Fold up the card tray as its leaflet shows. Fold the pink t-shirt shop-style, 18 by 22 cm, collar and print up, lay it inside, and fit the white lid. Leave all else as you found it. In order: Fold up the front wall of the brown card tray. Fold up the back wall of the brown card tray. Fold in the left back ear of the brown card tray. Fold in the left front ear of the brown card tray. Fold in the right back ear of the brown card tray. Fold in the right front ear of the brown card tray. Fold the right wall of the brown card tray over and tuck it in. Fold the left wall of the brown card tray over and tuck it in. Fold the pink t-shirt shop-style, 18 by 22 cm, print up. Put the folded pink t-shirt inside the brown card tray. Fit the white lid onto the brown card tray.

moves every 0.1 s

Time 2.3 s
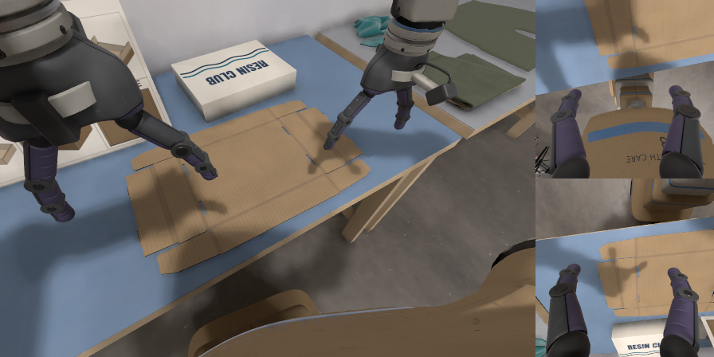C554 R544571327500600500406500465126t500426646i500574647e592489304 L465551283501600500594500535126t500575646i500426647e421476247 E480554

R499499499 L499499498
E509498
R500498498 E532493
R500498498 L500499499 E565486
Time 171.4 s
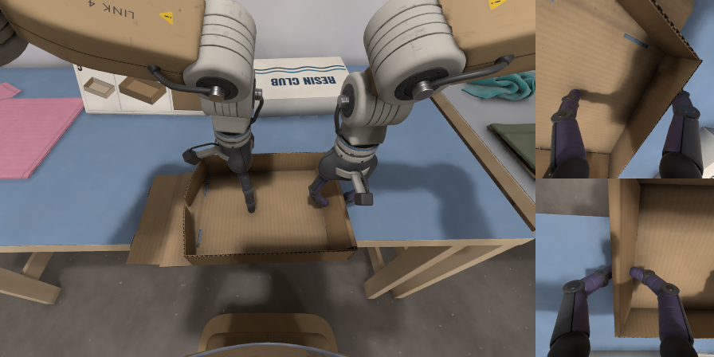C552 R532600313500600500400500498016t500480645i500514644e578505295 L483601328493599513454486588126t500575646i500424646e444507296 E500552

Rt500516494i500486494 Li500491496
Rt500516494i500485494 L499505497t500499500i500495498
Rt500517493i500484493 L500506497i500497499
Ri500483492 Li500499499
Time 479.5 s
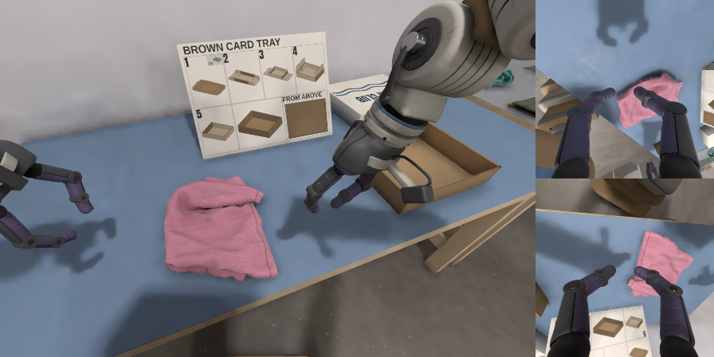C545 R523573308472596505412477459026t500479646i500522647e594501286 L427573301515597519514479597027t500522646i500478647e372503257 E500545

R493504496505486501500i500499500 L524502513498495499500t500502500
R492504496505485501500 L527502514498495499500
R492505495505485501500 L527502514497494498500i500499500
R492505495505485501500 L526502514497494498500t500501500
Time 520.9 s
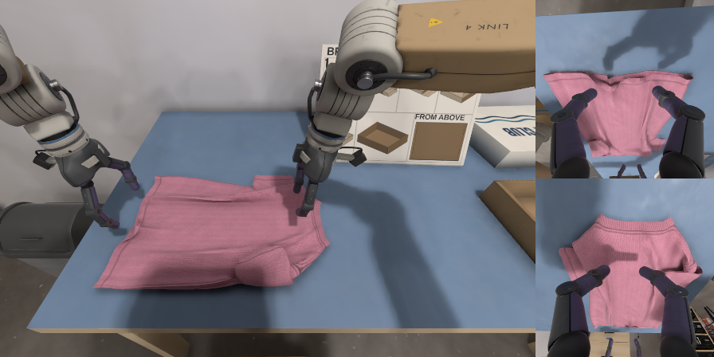C545 R516593328482598500500500400042t500470646i500529647e572513296 L425594326515599500500500600080t500548646i500451647e386512281 E500545

R499490506500500502500t500506499i500490498 L501490504t500497500i500504500
R498491506500500502500t500502500i500496499 L501490504i500503499
R499493507500500502500i500502500 L501491505t500502500
R499495508500500502500t500499501i500504501 L501493507500500499500t500499500i500503500
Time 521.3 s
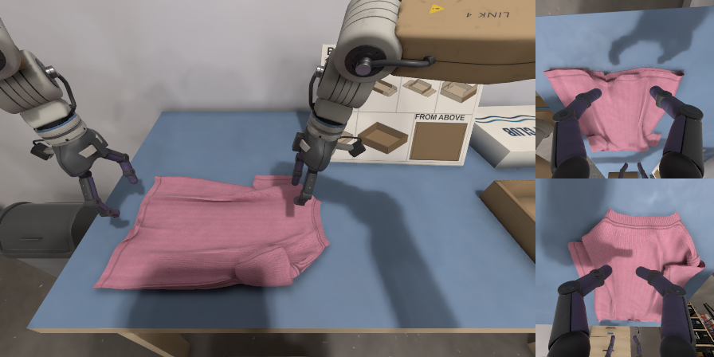C545 R515590332479598500500500400035t500473646i500525646e571512296 L425590329516599500500500600071t500545646i500457646e388510281 E500545

R499496509501500502500 L501495509t500497500
R498498509501500502500t500502500i500497500 L501497511t500495500i500505500
R498498510500501502500t500506498i500491498 L502498511t500495500
R499498511500500502500t500503499i500497499 L502498511t500495500i500505500
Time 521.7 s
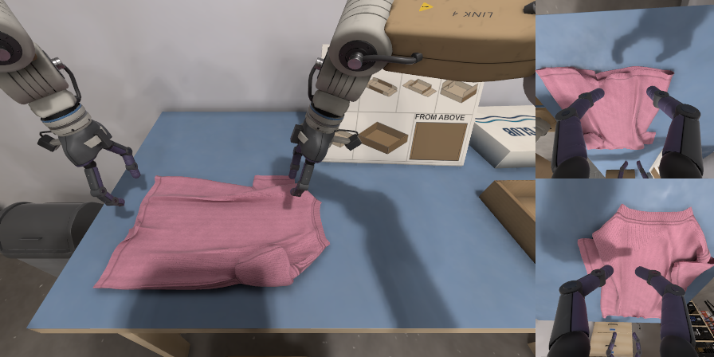C545 R514589337476597500499500400028t500477645i500521645e569512296 L425590334517599499500501600061t500540646i500462646e391510284 E500545

R499498511500500502500t500500501i500502501 L501498512501500499500t500495500
R498499510500500502500t500499501i500503501 L502498511t500495500i500505500
R498499510501500502500 L502498511t500495500i500504500
R498499510501500503500t500502499i500497499 L502498512t500495500i500505500
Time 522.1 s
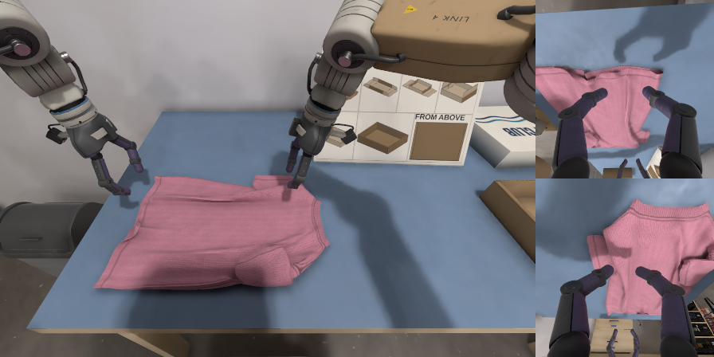C545 R513589342473596500500500400031t500476646i500524646e565514296 L426589340518598500500500600050t500534646i500467647e396510287 E500545

R499498511t500506498i500492498 L502498512t500497500
R498498510500500502500t500502500i500498500 L501498511t500488497i500517496
R497498510500500502500t500505499i500493498 L501498511500500499500t500495500i500504500
R498499510500501502500t500499501i500500501 L501498511t500496501i500503501
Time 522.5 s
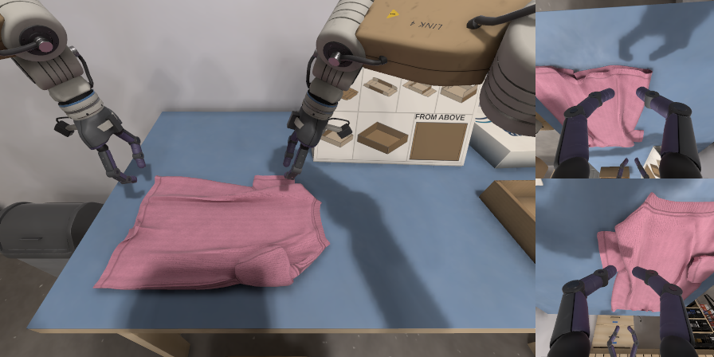C545 R511589347471596500500499400020t500481645i500517645e560516296 L426589345519598499500501600032t500526645i500477646e402511290 E500545

R499499510501501502500i500503502 L501498511t500497500i500504500
R499499510501500502500t500498501i500503502 L502498511t500488496i500519494
R499498510500500502500i500502501 L502498511t500496499i500505499
R499498508500500502500 L502498510t500492498i500510497
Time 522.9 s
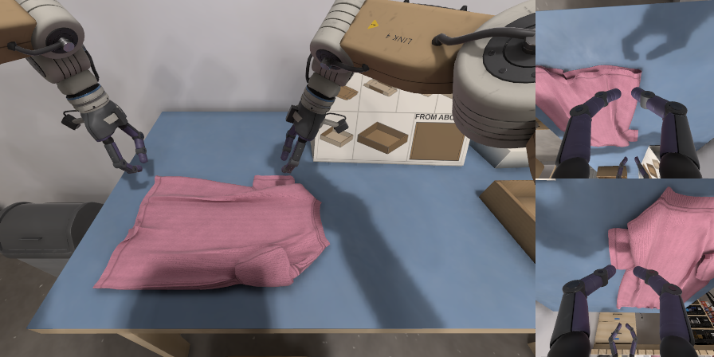C545 R510589353468595499499499400024t500479646i500520647e553519296 L426589351519598499500501600015t500518644i500486644e409513294 E500545

R499498506501500502500t500501500 L502498507501500499500t500502502i500497502
R500499503 L502498503t500496500i500506499
Lt500504502i500492503
hold
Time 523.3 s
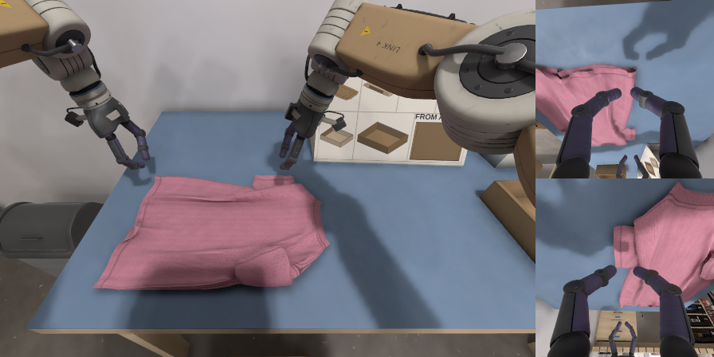C545 R509589354467594500499500400024t500480646i500520647e551521296 L426589353520598500500500600015t500518645i500486645e413514295 E500545

hold
hold
hold
hold
R503499496 L501499496
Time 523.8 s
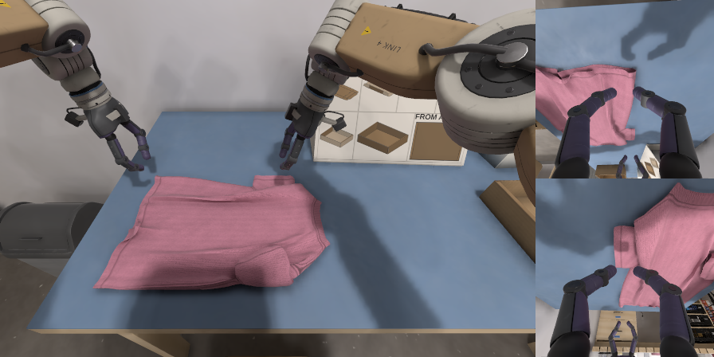C545 R510589354467594500499500400023t500480646i500520647e551521296 L426589353520598500500500600023t500520646i500480646e412514295 E500545

hold
R502499496
L502499497
hold
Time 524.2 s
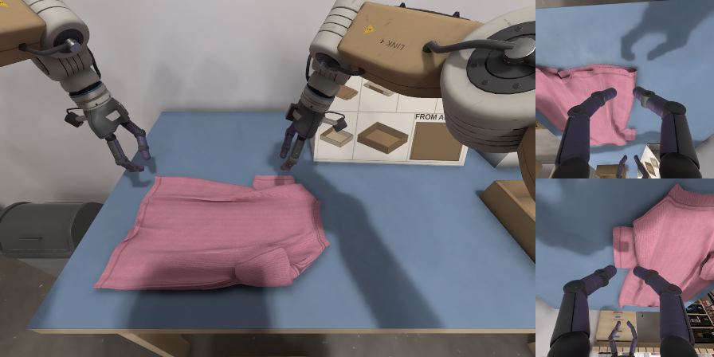C545 R510589354467594500499500400023t500480646i500520647e551521296 L426589352520598500500500600023t500520646i500480646e412513295 E500545

hold
B505503500
B514507501
B522511501
